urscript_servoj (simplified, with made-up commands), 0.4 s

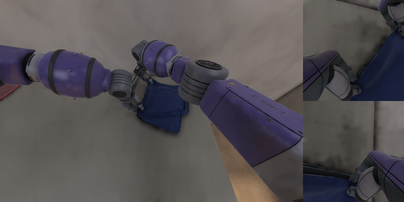R joints 107 -7 -83 34 60 -71 -13, 656 11 842, -2 -55 -83, 61 65 -45, 1, tips 14 32 123, 21 48 125, 5 49 127, -12 47 122. L joints 125 36 -116 117 65 -67 148, 466 59 840, -7 -51 -86, -56 -69 46, 2, tips 17 -32 124, 21 -50 125, 4 -48 125, -13 -47 121. Torso joints 390. Base. Head 0 52. Camera 175 0 1262, 62 0 -78, 0 -100 0
right: servoj([1.8721, -0.1268, -1.4555, 0.5905, 1.0502, -1.2416, -0.2352])
right: rq_move(253)
right: set_thumb([0.014, 0.032, 0.123])
right: set_index([0.021, 0.048, 0.125])
right: set_middle([0.005, 0.049, 0.127])
right: set_ring([-0.012, 0.047, 0.122])
left: servoj([2.1789, 0.6216, -2.0286, 2.0464, 1.1358, -1.1609, 2.5889])
left: rq_move(251)
left: set_thumb([0.017, -0.032, 0.124])
left: set_index([0.021, -0.050, 0.125])
left: set_middle([0.004, -0.048, 0.125])
left: set_ring([-0.013, -0.047, 0.121])
set_torso([0.390])
set_base([0.000, 0.000, 0.0000])
set_head([0.0014, 0.9010])

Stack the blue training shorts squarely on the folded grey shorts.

right: servoj([1.8715, -0.1236, -1.4509, 0.5960, 1.0521, -1.2393, -0.2331])
right: rq_move(149)
right: set_thumb([0.015, 0.016, 0.124])
right: set_index([0.021, 0.077, 0.126])
right: set_middle([0.004, 0.077, 0.126])
right: set_ring([-0.013, 0.077, 0.123])
left: servoj([2.1828, 0.6217, -2.0294, 2.0471, 1.1390, -1.1689, 2.5858])
left: rq_move(151)
left: set_thumb([0.015, -0.016, 0.124])
left: set_index([0.021, -0.076, 0.126])
left: set_middle([0.004, -0.075, 0.126])
left: set_ring([-0.013, -0.077, 0.123])
set_base([0.000, 0.000, -0.0001])
